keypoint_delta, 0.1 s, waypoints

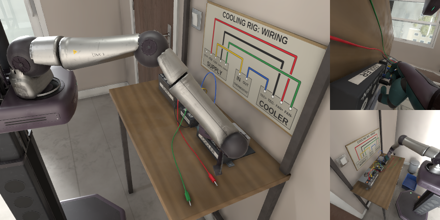R 188 599 713, 46 50 73, -85 1 53, 12, tips 17 28 106, 18 66 108, 7 43 73, -10 41 64, -22 39 57. Base. Camera 660, 0 58 81, 100 0 0

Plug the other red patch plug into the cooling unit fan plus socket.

R499500499504499498497499503t500500500i500500500m500500500r500500500l500500501 B500500500
